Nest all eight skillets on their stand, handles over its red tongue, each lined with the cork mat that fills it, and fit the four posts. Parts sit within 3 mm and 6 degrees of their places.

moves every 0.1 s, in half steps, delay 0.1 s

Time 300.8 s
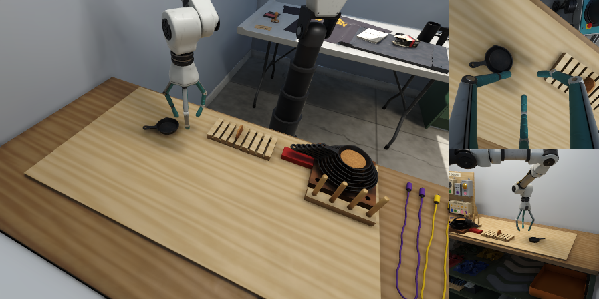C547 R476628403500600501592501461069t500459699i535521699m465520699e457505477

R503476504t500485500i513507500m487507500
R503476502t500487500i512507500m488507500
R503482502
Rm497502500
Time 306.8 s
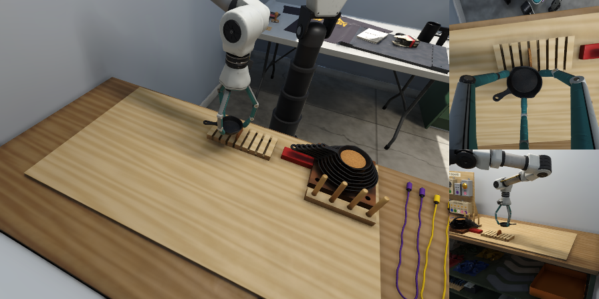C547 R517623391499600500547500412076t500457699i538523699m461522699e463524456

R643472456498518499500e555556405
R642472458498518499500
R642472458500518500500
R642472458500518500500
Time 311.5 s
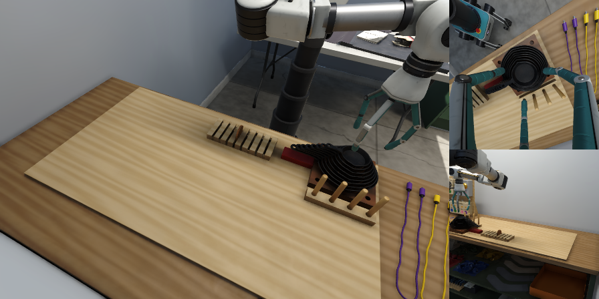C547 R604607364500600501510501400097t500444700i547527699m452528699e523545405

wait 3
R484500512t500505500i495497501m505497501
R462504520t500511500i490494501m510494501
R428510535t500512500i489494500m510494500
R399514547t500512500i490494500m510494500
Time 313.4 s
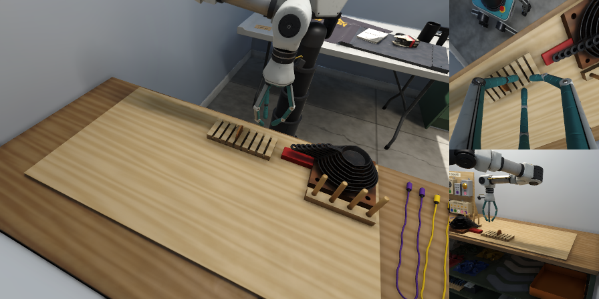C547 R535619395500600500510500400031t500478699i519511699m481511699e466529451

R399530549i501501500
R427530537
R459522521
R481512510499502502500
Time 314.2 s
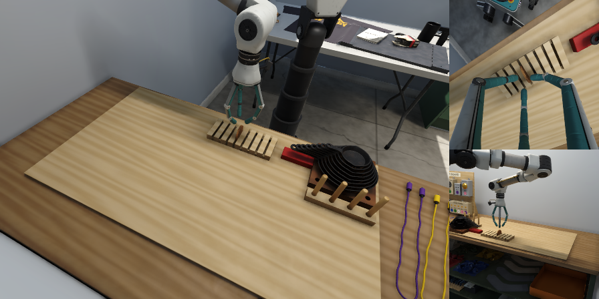C547 R520625402500600500509500400032t500478699i520511699m480511700e460520462

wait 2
R502510501t500503500i498499500m503499500
R500522500t500502499m503499499
R500538500t500506498i492495497m508495497
R502544501t500502500i497498500m502499500
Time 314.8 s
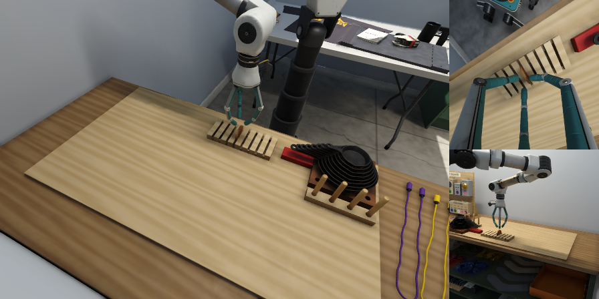C547 R520628401500600500509500400024t500481698i516509699m484509698e461521462

R503544499t500502500i497498499m503498500
R502536501t500499502i502501502m498501502
R502522501t500501500i498499500m502499500
Rt500499501i501501501m498501501
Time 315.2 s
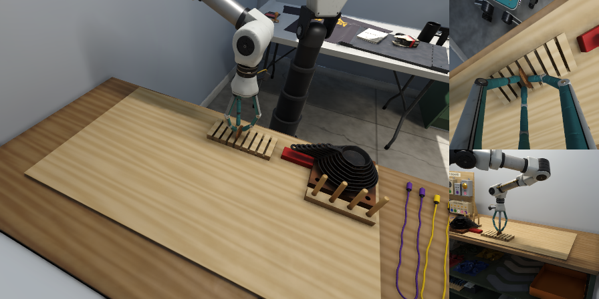C547 R520635401500600500509500400020t500483699i514508699m486508699e462524460

R503502504
Rt500499500
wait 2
Rt500505500i496498500m505497500
R503498502
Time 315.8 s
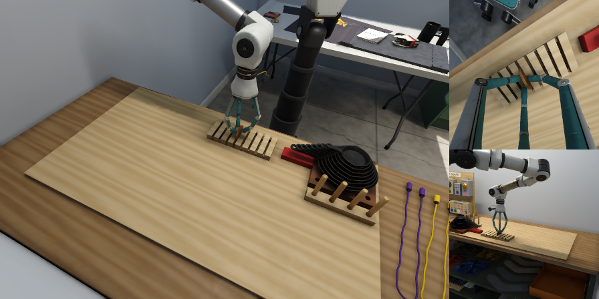C547 R520635401500600500509500400021t500483699i515509699m485508700e462524460

Rt500505500i496497500m505497500
Rt500505500i496497500m505497500
Rt500505500i496497500m505497500
Rt500505500i499500500m505497500
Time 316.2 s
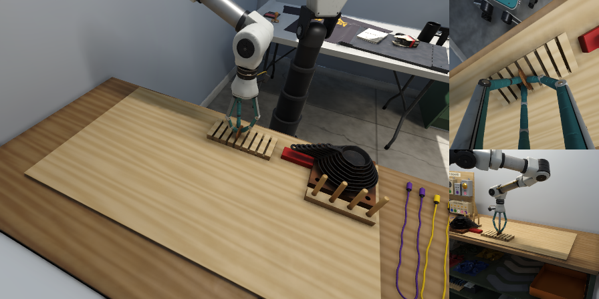C547 R520635401500600500509500400008t500490700i510506700m492504700e462525460

Rt500499500m506497500
R502496501t500503499i494496498m505498498
R502494501t500509496i486492494m512494494
R502488501t500515494i478488491m518491490
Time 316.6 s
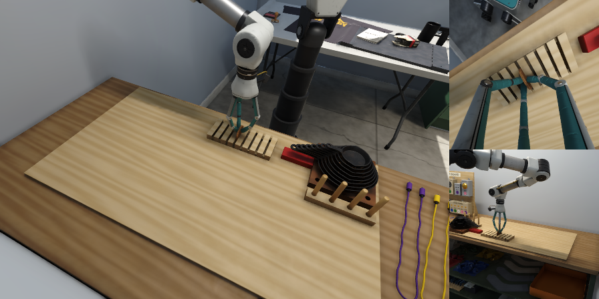C547 R520635401500600500509500400004t500492699i511505700m495502700e462525460

R501472503t500515494i477488490m520490490
R506454501498498499500
R524432493495498493500
R546418482492500486500i478487490
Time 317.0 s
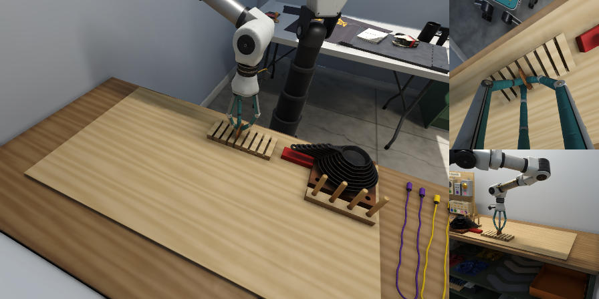C547 R521631401500600500510500400001t500494698i509505699m496501699e461522461

R577420469489500478500
R600430460489500475500
R617442450488500473500
R625450448486500472500
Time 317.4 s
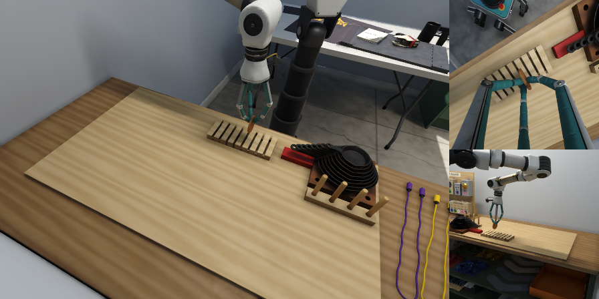C547 R533619395512599494509493401001t500494698i509505699m496501699e462522459

R626456446486500472500e520524456
R628460447487500470500e523528454
R629460446487500470500
R629462446487500470500
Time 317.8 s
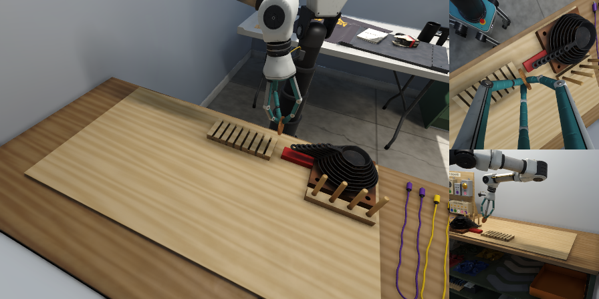C547 R557611384529595486507483402001t500494698i509505699m496501699e466528451

R629464446486500472500
R629466446486500472500
R629470446487500470500
R629478446487500470500
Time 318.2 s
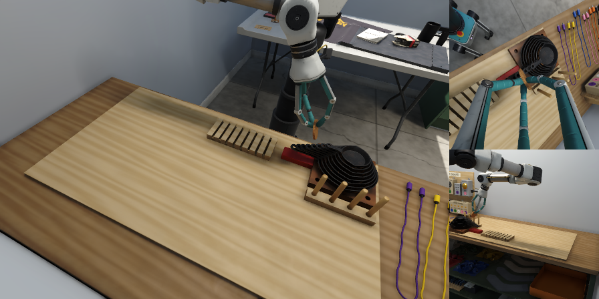C547 R579605374543588480504476403001t500494698i509505699m496501699e473536441

R628496447487500470500
R619516450487500470500
R590534465489500475500
R555544480490500481500
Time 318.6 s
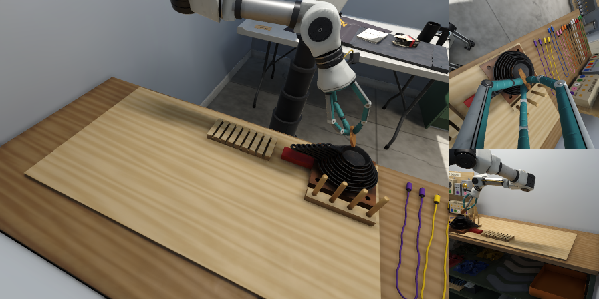C547 R597605366556579475500470405001t500494698i509505699m496501699e482546434

R526536494
R509522500497500494500
hold
hold
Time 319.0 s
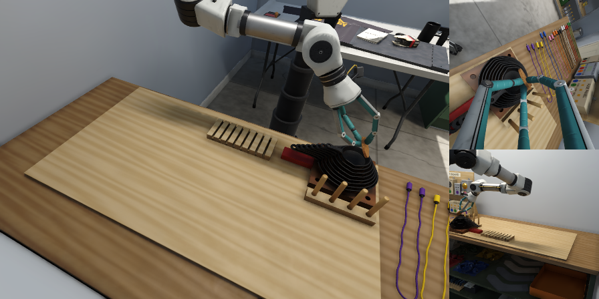C547 R602611364561575473498467406001t500494698i509505699m496501699e483550435

hold
hold
hold
R503512502497498501500
R504526500495496502500
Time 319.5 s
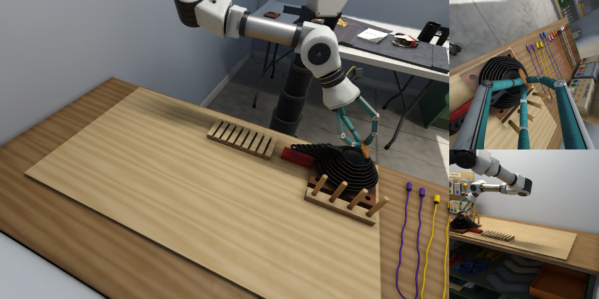C547 R602611364561574472498467406001t500494698i509505699m496501699e483550435

R506534501
R506530501
hold
R501508503
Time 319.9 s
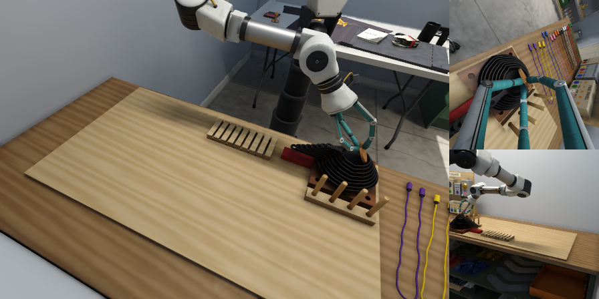C547 R603617364561574472500465406001t500494698i509505699m496501699e484553436

Re497490498
hold
hold
hold
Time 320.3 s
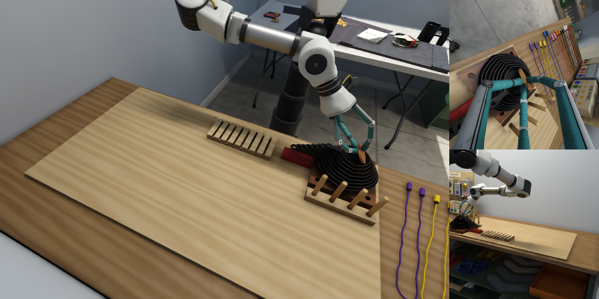C547 R603617364561574472500465406001t500494698i509505699m496501699e484552436

hold
R501500503t500507498i489494496m510495496
R500502504502502501500t500499500i500500501m500500501
R494506506503502499500i501500500m499500500
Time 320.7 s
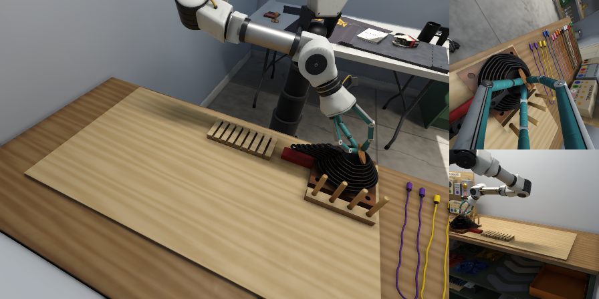C547 R602617364561574472499465406004t500493699i511506700m495501700e484552436

R493510508503504499500t500499500i501500500m499501500
R491514509503504499500t500498500i501501499m499501499
R489516508i502501499m498501499
R483504511t500493500i504503499m492506500
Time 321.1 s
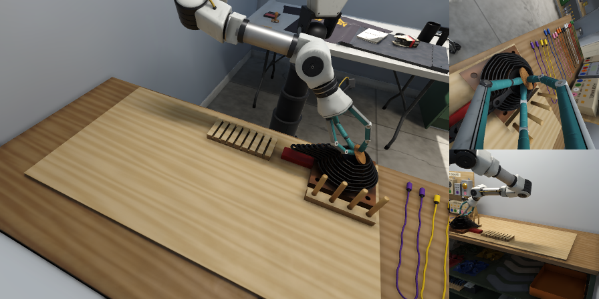C547 R600620365561575472498467406009t500490699i513507699m493503699e483552437

R476490514
R472462517t500495501i501501500
R472442517
R479432513
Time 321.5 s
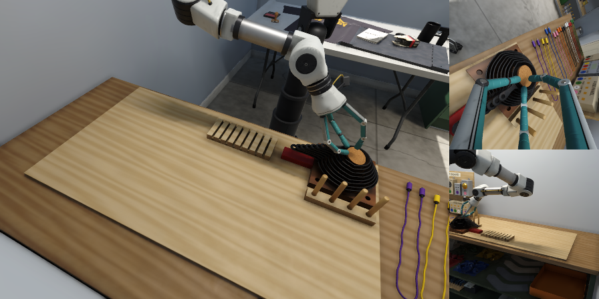C547 R596616366561574472497466406020t500484699i515509699m486508699e479548439

R484438512
R491456509
hold
hold
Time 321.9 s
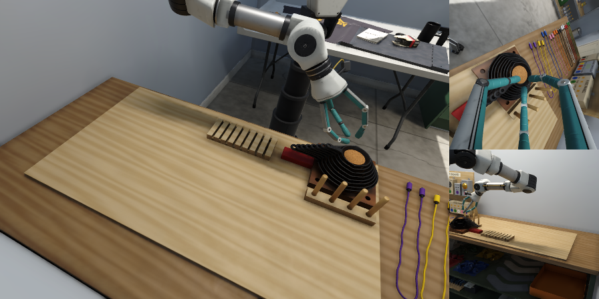C547 R594608368561574472497466406020t500484700i515509699m486508699e476544441

hold
hold
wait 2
R498498495503496504500t500494500i505503500m495503500
R493500484503492511500
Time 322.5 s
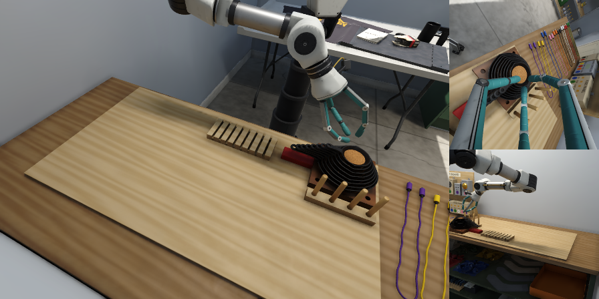C547 R594608367560575473499467406027t500480700i517510699m483509699e476544440

R486502472507486520500
R479504463508480527500
R476502457509476533500
R472504452510472535500
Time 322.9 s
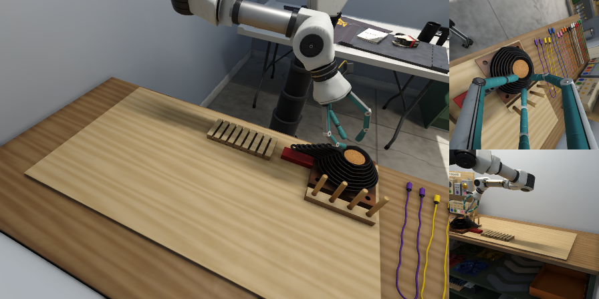C547 R589609361551584482513472405032t500478700i520511699m481511699e481542433

R473504450511472538500
R473504450508472539500
R474504451508472539500
R472504452505472540500
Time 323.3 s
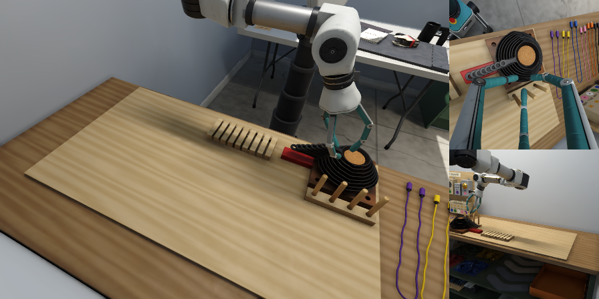C547 R584611355537593493531480407032t500478700i520511699m481511699e490541423

R472506452505472540500
R473506453503472540500
R473506453501474539500e569480447
R476506457500474537500
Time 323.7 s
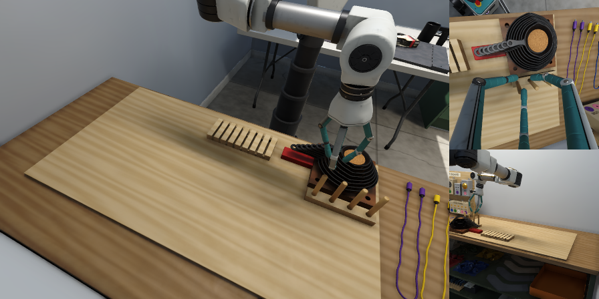C547 R578613347516599499548491413032t500478700i520511699m481511699e502539413

R479504463500480532500
R483502472500484525500
R490500485
hold
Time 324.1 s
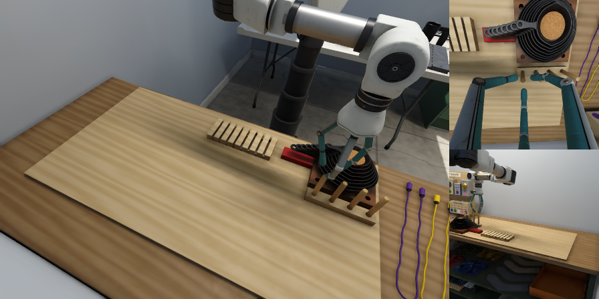C547 R574614341501600501558500418032t500478700i520511699m481511699e509536408

R498498499
hold
hold
hold
hold
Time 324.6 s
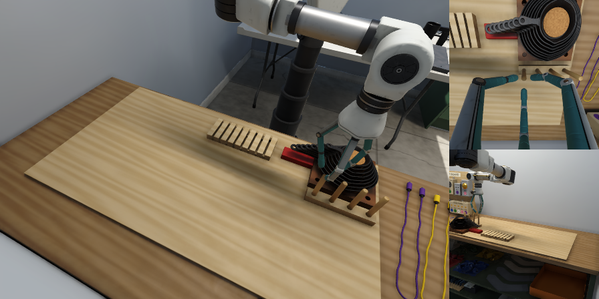C547 R573614341500600500558500419032t500478700i520511699m481511699e510536408

R503508504t500503500i498499500m502499500
R501522503499500502500t500502499m503499499
R501536503t500507498i491495497m509495497
R501544503t500502500i498498500m502499500
R503542504t500504499i495497498m505497499
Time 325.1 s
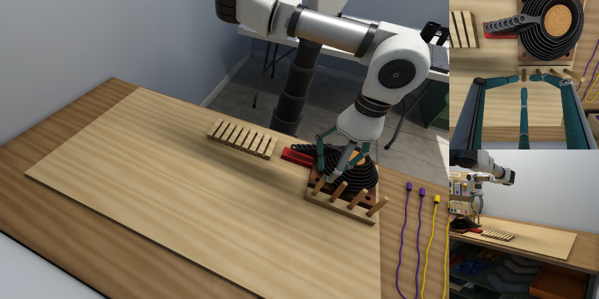C547 R573619341500600500558500418019t500483698i514508698m487508698e511539408

R503536504t500498501i502501502m497502502
hold
R501510503
hold
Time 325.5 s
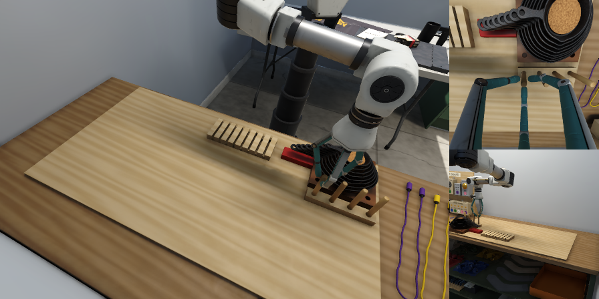C547 R573624341500600500558500419023t500482699i516509700m485509699e511541408

hold
hold
Rt500502500i497499500m502498500
Rt500504500i495497500m504497500
Rt500504500m504497500
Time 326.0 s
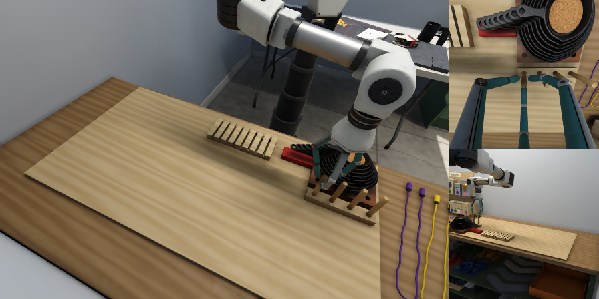C547 R573624341500600500558500419019t500484699i513508700m486508700e511541408

Rt500504500i495497500m505498500
Rt500504500m504498500
Rt500504500
Rt500503499i495497498m505497498
Rt500505498i490494496m509495496
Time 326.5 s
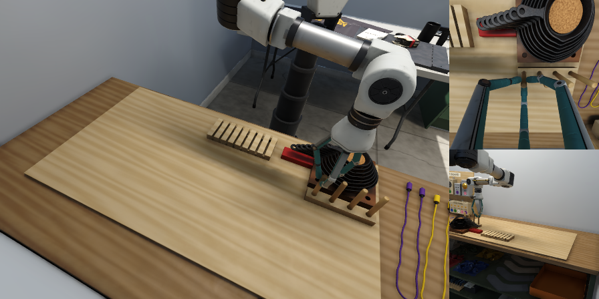C547 R573624341500600500558500419011t500488700i510506700m490506700e511541408

R501496503
R501484503
R502468505t500506498
R507454516
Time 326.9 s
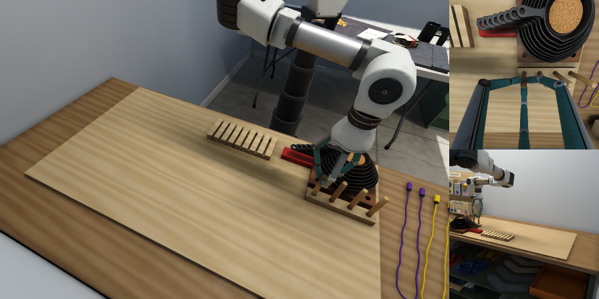C547 R573623341500600500558500419010t500488699i509505700m490505699e511540408

R515446531
R526446551
R533448564
R531456563e481482505
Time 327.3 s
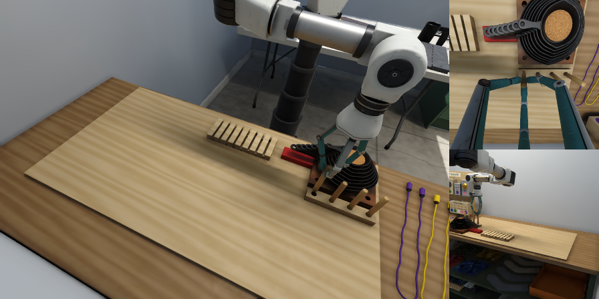C547 R576615347500600500558500419010t500488699i509505700m490505699e508538409

R524466552e486486504
R516480534
hold
hold
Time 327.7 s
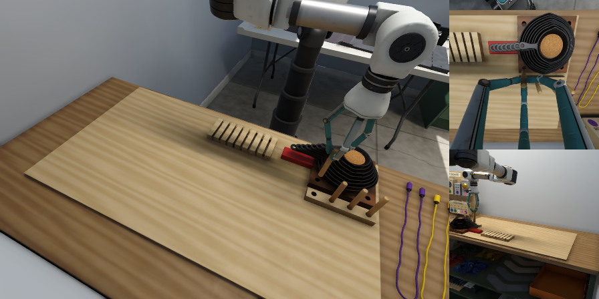C547 R579611354500600500558500419010t500488699i509505700m490505699e506536409

hold
hold
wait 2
R503510504501500498500
R503524504
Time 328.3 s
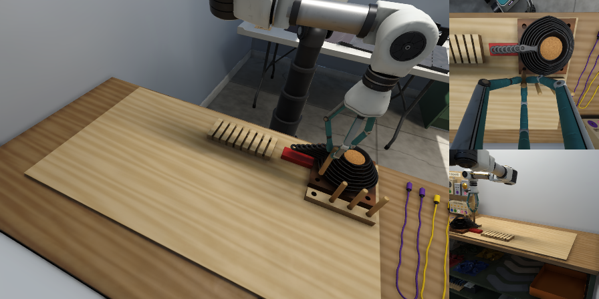C547 R579611354500600500558500418010t500488699i509505700m490505699e506536410

R503536504502500497500
R503540502
R503534502
R503528504
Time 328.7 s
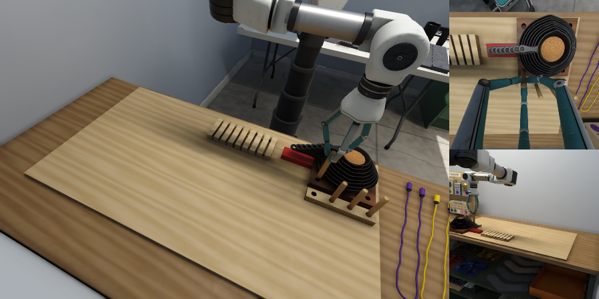C547 R580617354502600501558500418010t500488699i509505700m490505699e507539410

R503524504
R501522503
R501520503
R503518504
